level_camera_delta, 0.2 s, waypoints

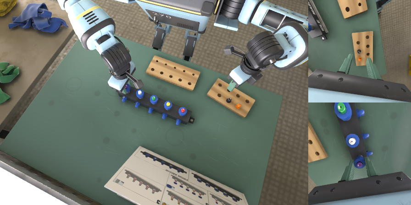R -123 705 345, 0 100 0, -45 0 -89, 30. L 294 639 322, 1 100 0, 82 -1 57, 41. Base. Camera 1628, -1 93 37, 100 1 0

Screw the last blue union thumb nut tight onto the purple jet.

R501500500500500500511 L500500500
